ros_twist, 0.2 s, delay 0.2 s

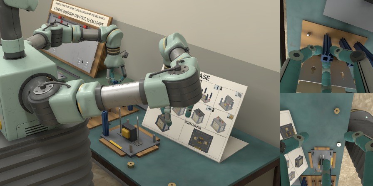R 457 -226 247, 1 0 -100, -91 41 0, 78, tips 0 -47 147, 41 23 147, -40 23 147. L 589 417 109, 0 0 -100, 78 -63 0, 17, tips 0 16 147, 14 -8 147, -14 -8 147. Base. Camera -308 -1259 909, 48 78 -41, 84 -53 -3

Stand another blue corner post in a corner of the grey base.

right_twist: {linear: {x: 0.000, y: 0.000, z: 0.000}, angular: {x: 0.00, y: 0.00, z: 0.00}}
right_gripper: {position: 0.078}
right_thumb: {thumb_x: 0.000, thumb_y: 0.000, thumb_z: 0.000}
right_index: {index_x: 0.000, index_y: 0.000, index_z: 0.000}
right_middle: {middle_x: 0.000, middle_y: 0.000, middle_z: 0.000}
left_twist: {linear: {x: -0.001, y: 0.001, z: 0.064}, angular: {x: 0.00, y: 0.00, z: 0.00}}
left_gripper: {position: 0.025}
left_thumb: {thumb_x: 0.000, thumb_y: -0.018, thumb_z: -0.017}
left_index: {index_x: -0.018, index_y: 0.012, index_z: -0.024}
left_middle: {middle_x: 0.018, middle_y: 0.011, middle_z: -0.023}
cmd_vel: {linear: {x: 0.000, y: 0.000}, angular: {z: 0.00}}
